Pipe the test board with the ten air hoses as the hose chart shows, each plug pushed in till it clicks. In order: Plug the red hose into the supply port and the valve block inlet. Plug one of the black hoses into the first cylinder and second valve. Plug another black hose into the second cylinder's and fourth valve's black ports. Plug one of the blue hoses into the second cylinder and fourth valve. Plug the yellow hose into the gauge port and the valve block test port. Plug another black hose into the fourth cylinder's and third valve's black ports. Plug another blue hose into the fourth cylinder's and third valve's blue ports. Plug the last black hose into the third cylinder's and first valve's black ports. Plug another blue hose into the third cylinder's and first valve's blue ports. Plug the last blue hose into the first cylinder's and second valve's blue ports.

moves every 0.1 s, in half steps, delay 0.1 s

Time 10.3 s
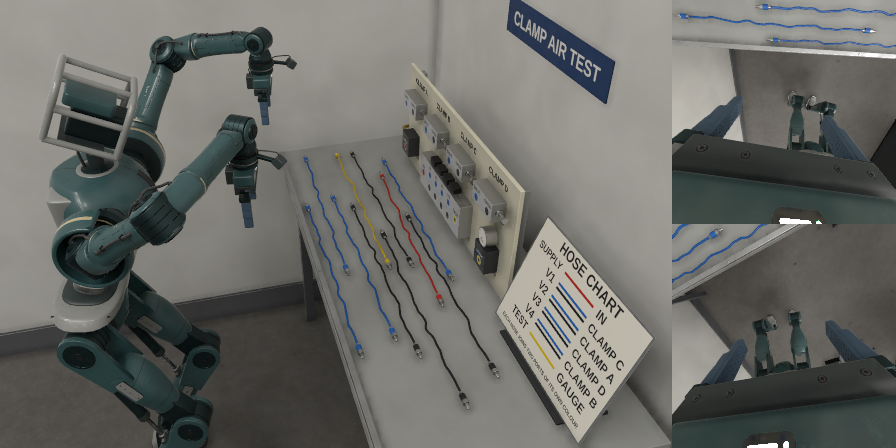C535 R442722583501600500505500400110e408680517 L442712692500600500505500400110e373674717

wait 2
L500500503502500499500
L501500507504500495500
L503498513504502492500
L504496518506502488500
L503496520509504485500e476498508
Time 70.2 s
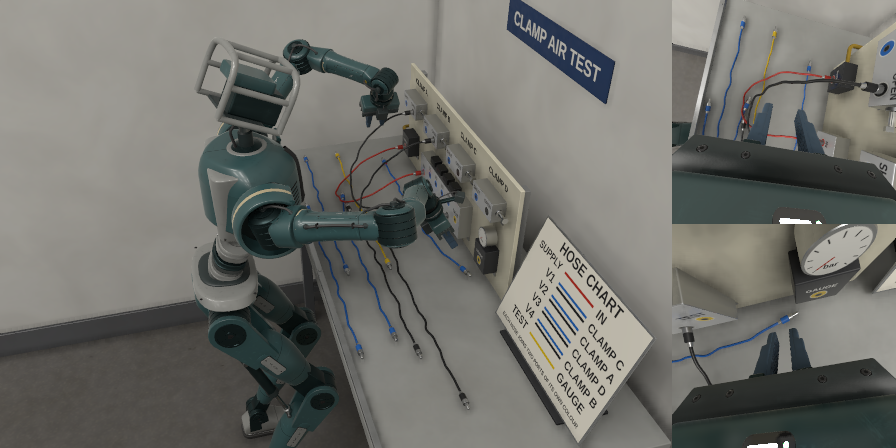C535 R572778621549587512522500403016e525709545 L522740727489587549597500522032e466689741

R527552512506500478500 L500500500
R531558514508500474500
R532562515506500472500
R532558515506500472500
R530548512505500481500
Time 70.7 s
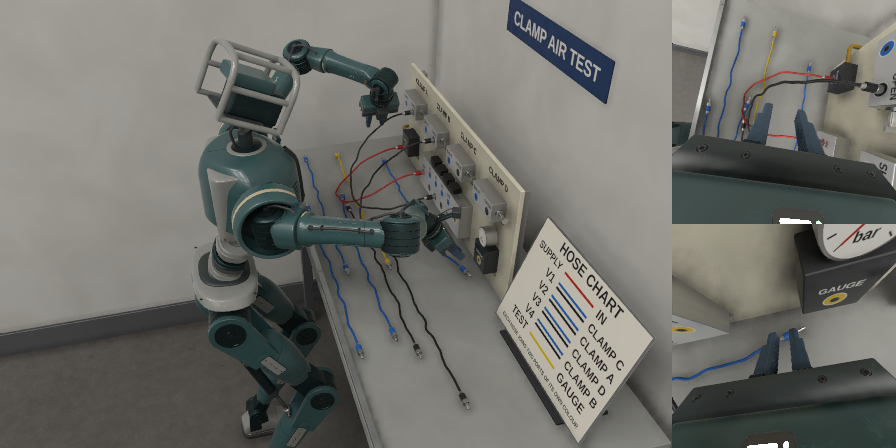C535 R580792624566574515522500403016e528720549 L522740727489587549598500522032e466689741

R528536506503500490500
R526528505
R524526504
R516522505
R508518504
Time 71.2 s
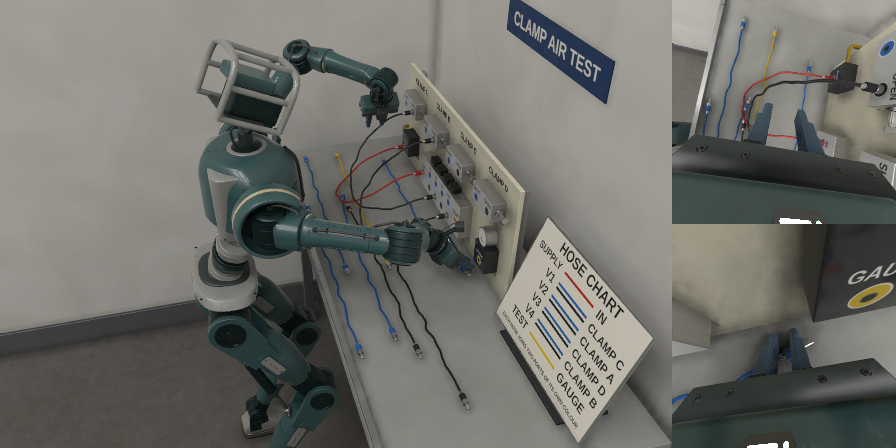C535 R587802626572567516522500403016e530729554 L522740727489587549598500522032e466689741

R503510500e501502504
Re501500504
hold
hold
R499506498
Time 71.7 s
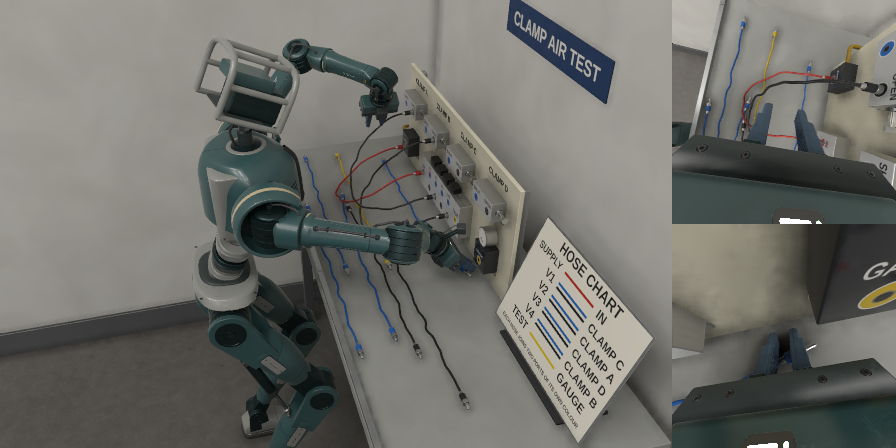C535 R588803626573567516522500403016e530729555 L521740727489587549597500522032e466688741

R493502498
R475500494
R460498491
R450500488
R445500487 L500500500
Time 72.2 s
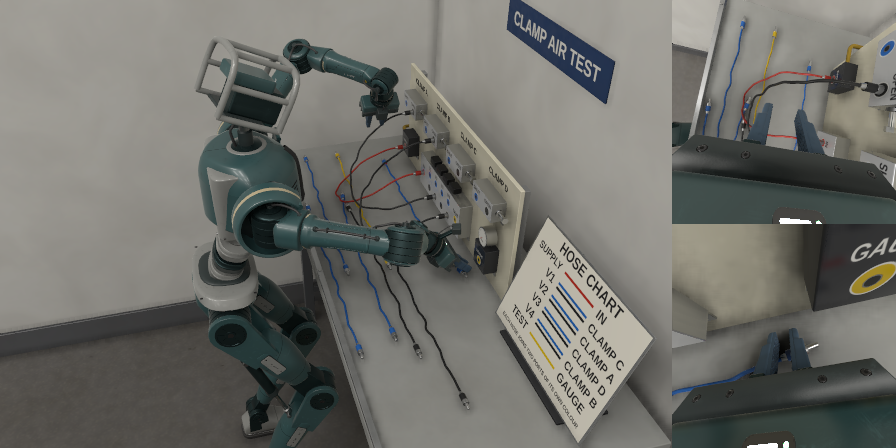C535 R584803625573567517523500403016e530729553 L522740727489587549597500522032e466688741

R445498487
R450492488
R460476491
R469458493500502500516e495470486 Le499500498
R471450492501504502500
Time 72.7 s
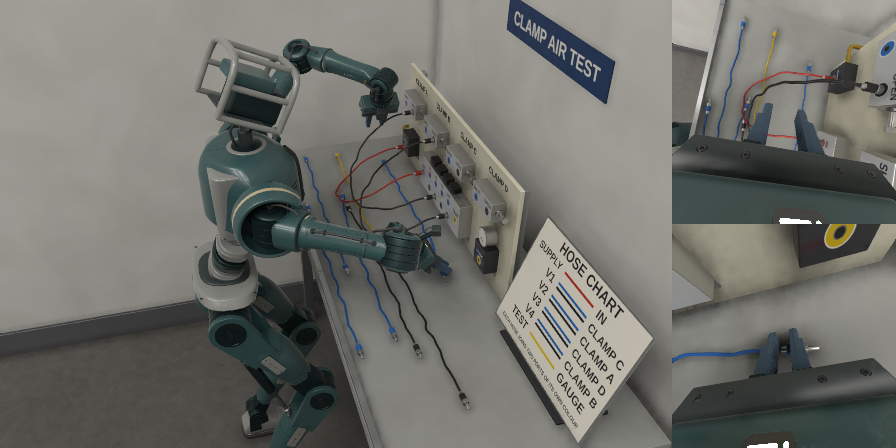C535 R570801622572567517522500403016e528728547 L522740727489587549597500522032e466688741

R469456493501510502500
R480472498501520504500
R494490502502530506500
R502498503504534505500
R504502502505536506500
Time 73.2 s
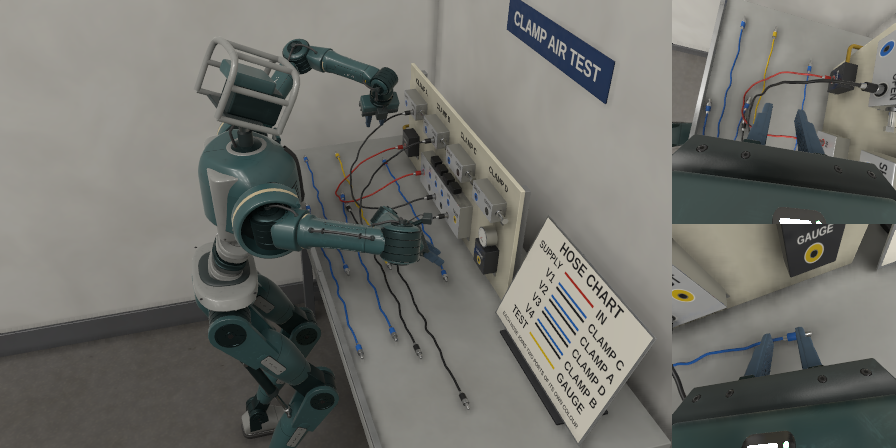C535 R564791621572569507508502400032e528723549 L522740727489587549597500522032e465688741

R504502502503536508500
R504502505502536506500
R504502505504536505500
R502502503505536506500
R502502503503536508500
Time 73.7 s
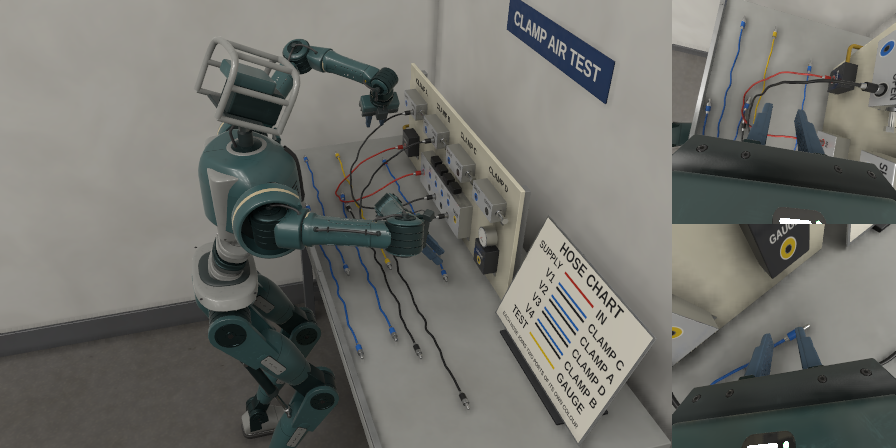C535 R565792622567573486473506404032e531726559 L522740727489587549597500522032e465688741

R501500504503536508500
R499502506505534506500
R501502504504534505500
R502500506504536505500
R502502506505536506500
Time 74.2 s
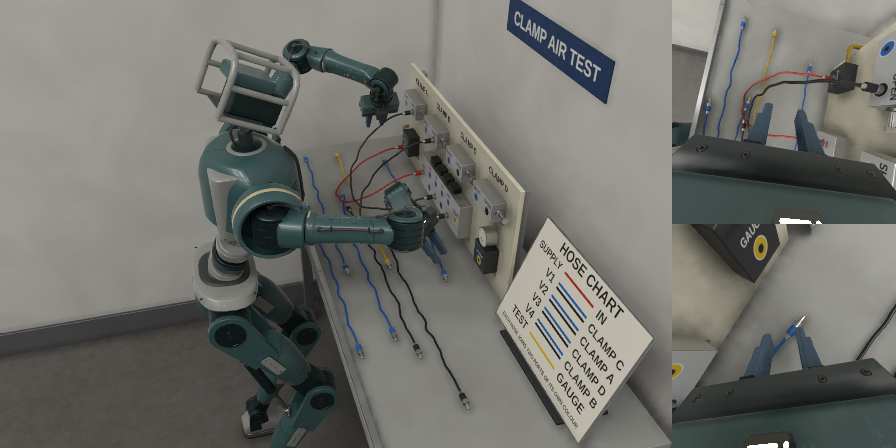C535 R565792623554578468442507419032e532729568 L522740727489586549598500522032e465688741

R499502506505536506500
R499500506502536506500
R501500507502536506500
R501502507505534506500e499496528
R499502506505534506500e499486528
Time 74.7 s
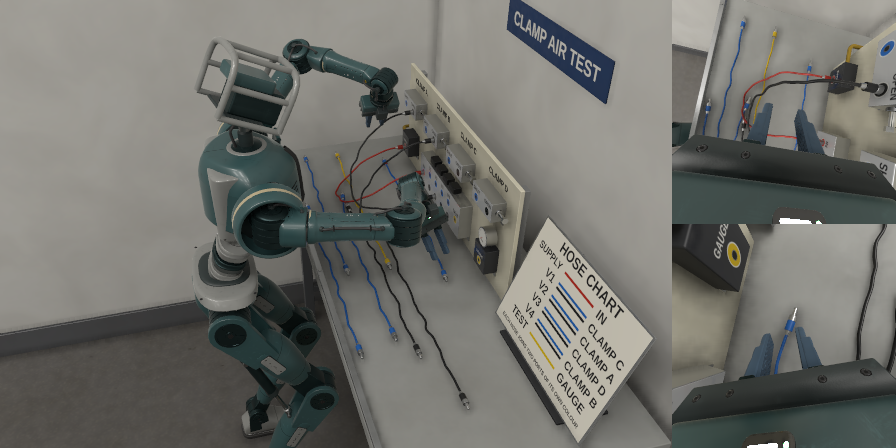C535 R565793625535582455417505444032e532732577 L522740727489587549597500522032e465688741

R498500507505536506500
R499500508505536506500e498500530
R499502508504534505500e497492528
R501500507502526503500
R499500506502518503500
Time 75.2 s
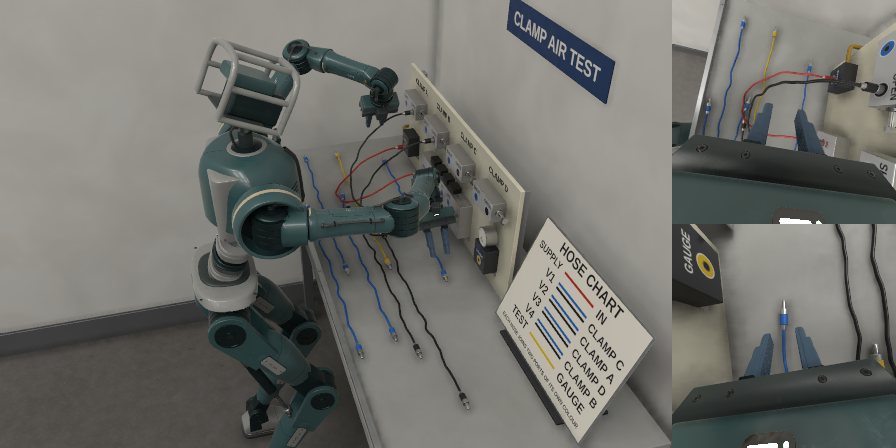C535 R564793627514586451403501474032e531730585 L522740727489586549598500522032e465689741

hold
R500500500500502500500
hold
R500500500500500500500
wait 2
R502502499
hold
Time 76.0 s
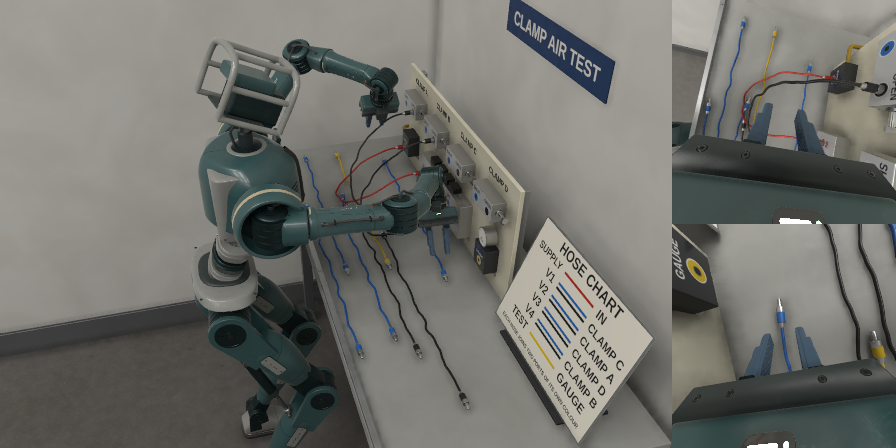C535 R564793628509587451402500482032e531731587 L522740727489587549597500522032e465688741

hold
hold
R503510488500502500492
R508522474500506497500
R510530464500506497500
R510534464500506497500
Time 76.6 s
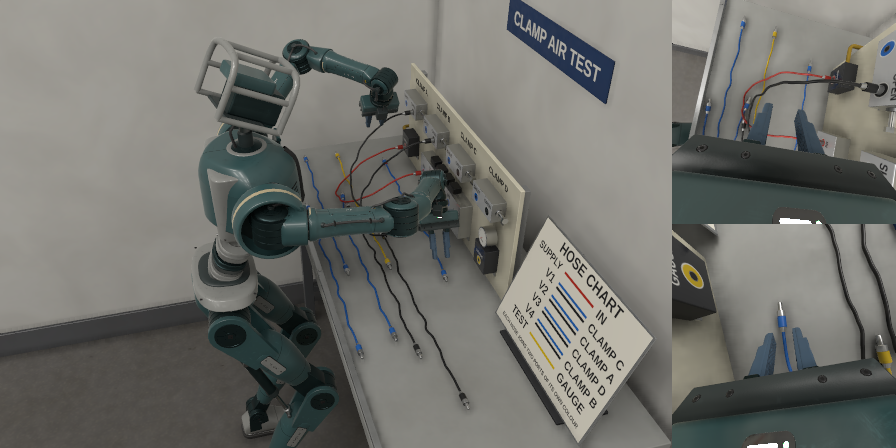C535 R565796625508587451401501485024e531732585 L522740727489587549597500522032e465689741

R506532475
R503530488502502499500
R501524494
R500520497
hold
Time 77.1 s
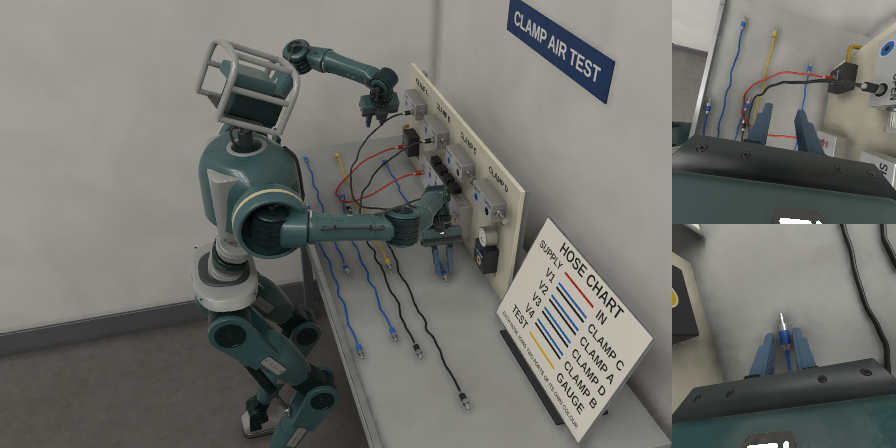C535 R567804619508587451401502488024e531736580 L522740727489587549597500522032e465689741

R500506500
hold
hold
R499504498500500503500
R496500498499500506476
hold
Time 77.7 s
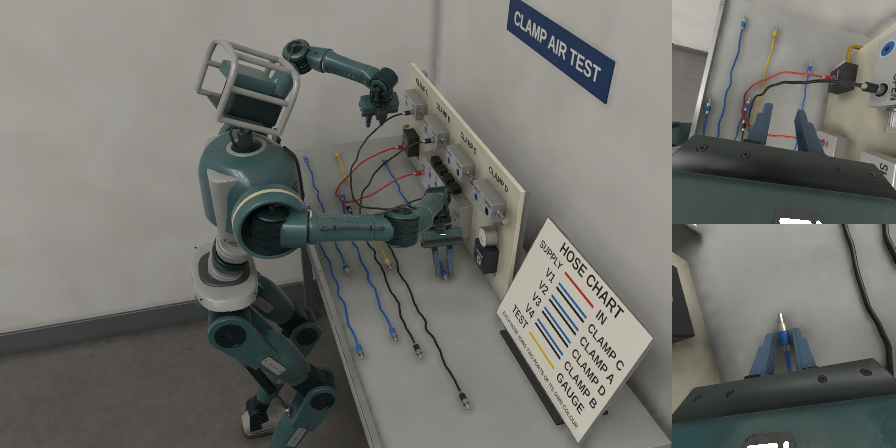C535 R567804619507587451401501488024e531736581 L522740727489587549597500522032e465689741

hold
hold
hold
hold
R498490497
R493480491
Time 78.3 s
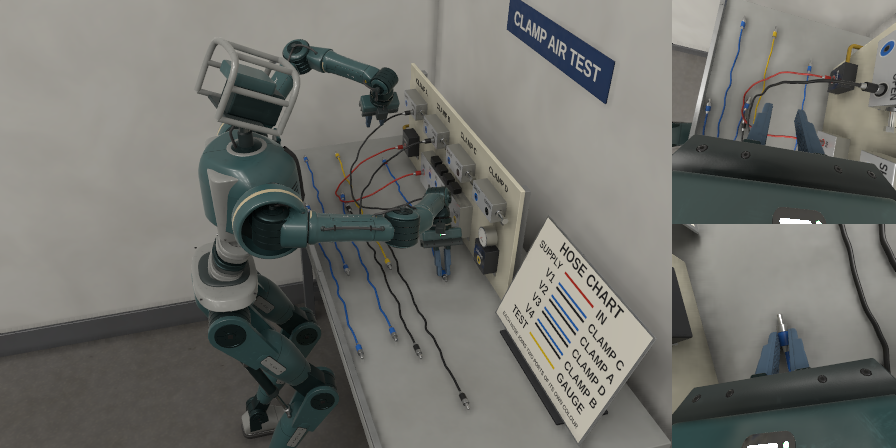C535 R566804618506587451401500488014e531736581 L522740727489587549597500522032e465689741

R490470480 L504498495
R490466465 L507498487
R500474442 L514494469e519484475
R510486421500498500500 L523490454e525470458
R516496409 L530490441e533472449
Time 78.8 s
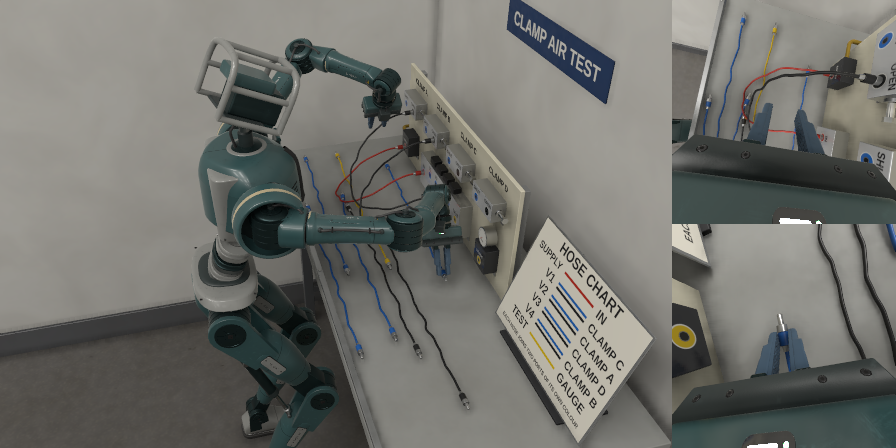C535 R565797608507587451401500487014e532731571 L524739722489587549598500522032e468687738

R517498405498498501500 L534494436e541484448
R519500404498498501500 L536498432
R521500403500498500500 L536500429
R521498403500496500500 L537500428
R519498401 L537500428e538494432
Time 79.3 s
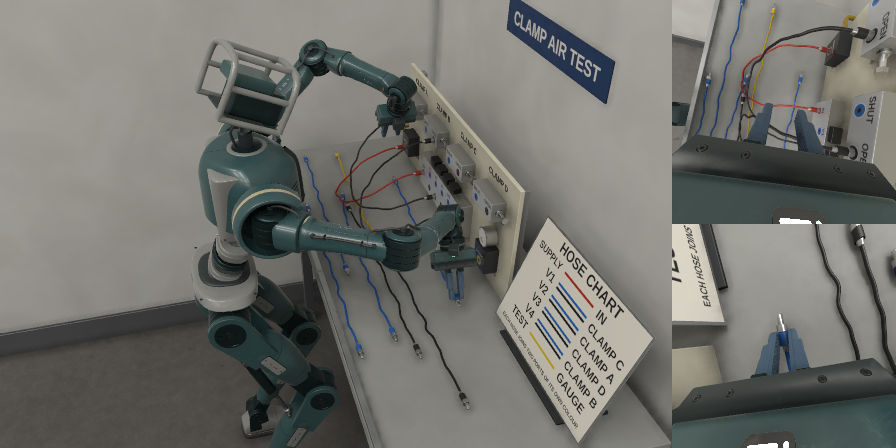C535 R571797581508587451401500485014e529729549 L534738704488586549597500522032e479683723

R518500402500498500500 L536500429e532488424
R519500404500498500500 L537500428e531496425
R519498404 L537500428
R521498403500496500500 L536502429
R521498403 L536500429
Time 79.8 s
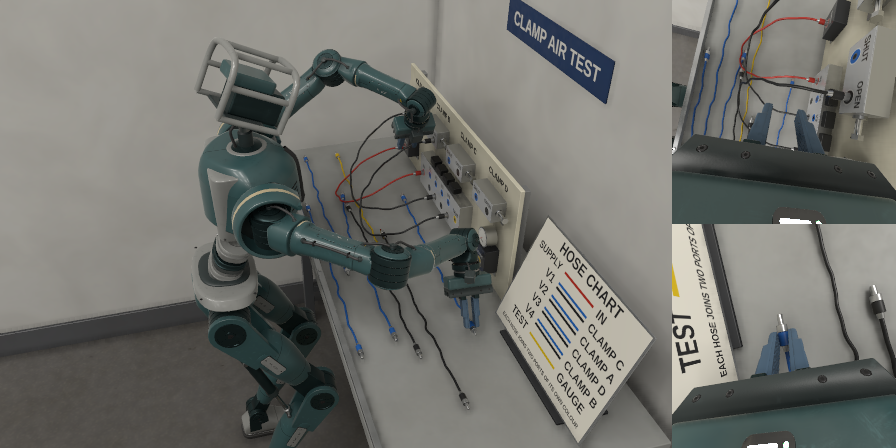C535 R576796555508587451402500483014e521727532 L544738684488586549597501523032e490683703

R521498403499498498500 L536500426
R519498404499498498500 L537500428
R517498408500496500500 L536502432
R515498428 L525502448
R510500451 L517500466
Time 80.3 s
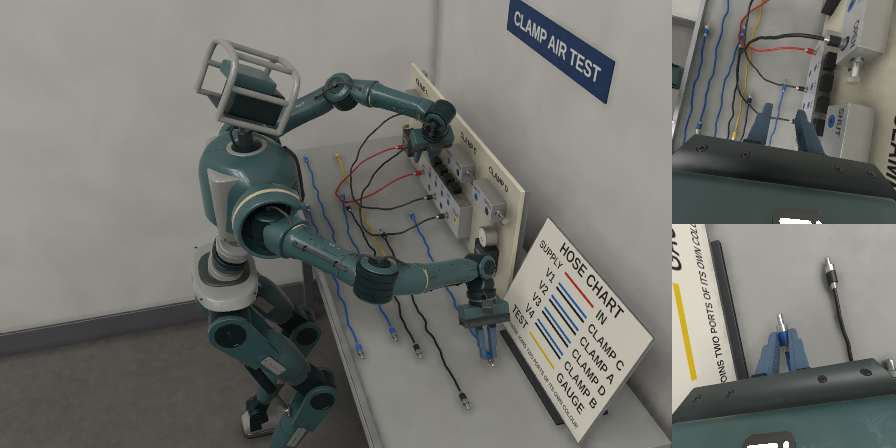C535 R581796528510587451402500480014e513727521 L554738664488587549597501522032e498692681

R506500478 L511500484
hold
L500500500
hold
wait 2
B500498500
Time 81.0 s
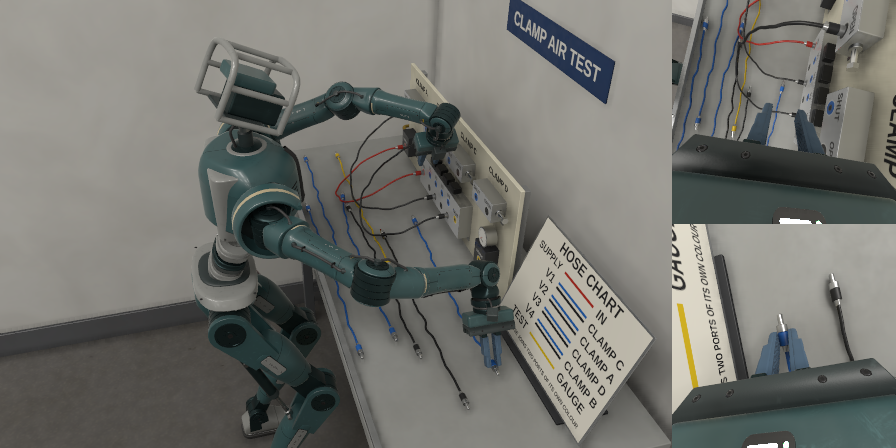C535 R582796524510587451402500479014e512727520 L556738661489586549598500522032e499695674

B500493500
B500485500
B500478500
B500473500
B500470500
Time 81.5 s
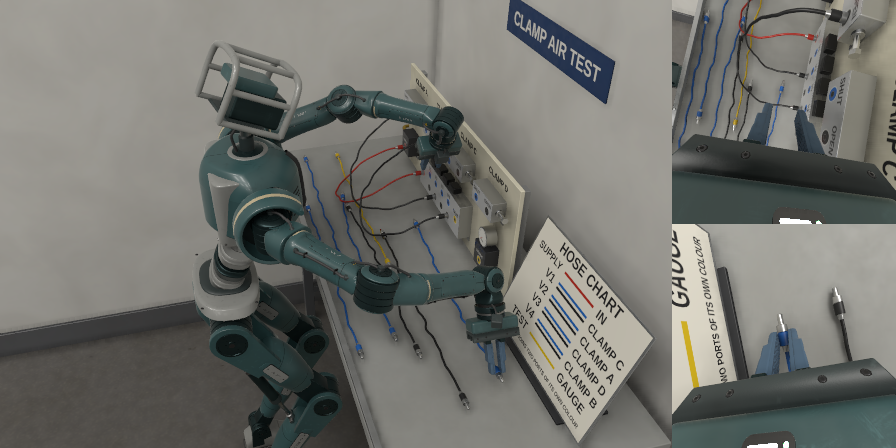C535 R584796517510587451402500479014e513727514 L558738654489587549597500522032e500695668

B500469500
B500470500
B500474500
B500480500
B500488500
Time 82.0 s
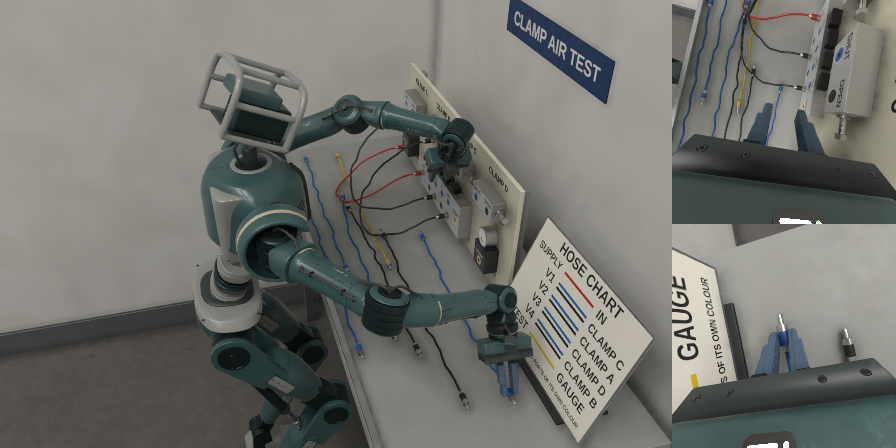C535 R588796501510587451402500479014e517727499 L561738639489586549598500522032e504695653

hold
hold
hold
hold
hold
